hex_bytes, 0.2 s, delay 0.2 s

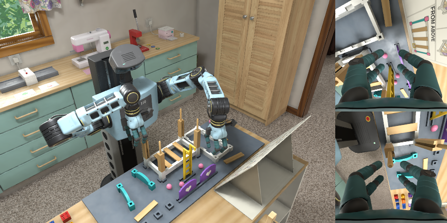R -162 724 850, 2 100 -3, 55 -4 -83, 36, tips 19 -26 131, 19 27 131, -19 25 131, -19 -26 131. L 175 780 843, 0 100 2, 35 2 -93, 30, tips 19 23 131, 19 -23 131, -19 -23 131, -19 23 131. Base. Camera 923, -2 57 82, 100 4 0

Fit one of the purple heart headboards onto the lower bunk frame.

7439C08158237E2BEFAE58008008008008008008008008008008008007D18028527FB8037B6BAF800800800800800800800800800800800800800800800
